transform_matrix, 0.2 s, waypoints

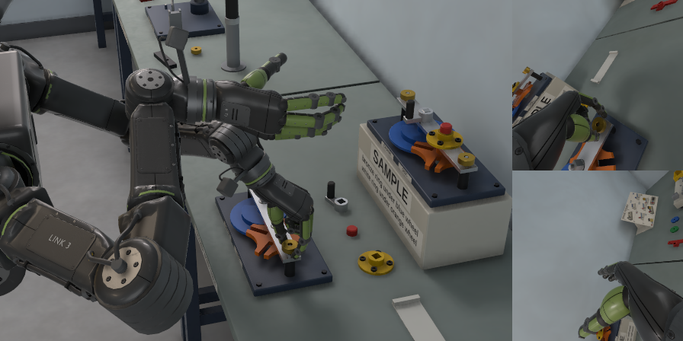R 489 -225 482, 90 44 4, 43 -88 -21, 96, tips 15 -12 123, 21 106 124, 4 106 125, -13 107 122, -28 104 102. L 508 -88 83, 0 0 -100, -87 50 0, 5, tips -3 -33 124, 31 -62 125, 6 -44 70, -10 -42 62, -22 -41 56. Base. Camera 143 -1241 1027, 22 81 -54, 96 -26 -1
right matrix: 0.062 0.435 0.899 0.489 -0.207 -0.875 0.437 -0.225 0.976 -0.213 0.036 0.482; gripper: 0.096; thumb: 0.015 -0.012 0.123; index: 0.021 0.106 0.124; middle: 0.004 0.106 0.125; ring: -0.013 0.107 0.122; little: -0.028 0.104 0.102
left matrix: -0.500 -0.866 0.001 0.508 -0.866 0.500 -0.003 -0.088 0.002 -0.002 -1.000 0.083; gripper: 0.005; thumb: -0.003 -0.033 0.124; index: 0.031 -0.062 0.125; middle: 0.006 -0.044 0.070; ring: -0.010 -0.042 0.062; little: -0.022 -0.041 0.056
base: 0.000 0.000 0.000

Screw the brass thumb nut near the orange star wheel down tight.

right matrix: 0.061 0.435 0.899 0.489 -0.207 -0.875 0.437 -0.225 0.977 -0.212 0.037 0.482
left matrix: -0.501 -0.866 0.000 0.509 -0.866 0.501 -0.004 -0.088 0.004 -0.002 -1.000 0.082; gripper: 0.014; thumb: 0.005 -0.026 0.124; index: 0.024 -0.070 0.125; ring: -0.010 -0.042 0.061
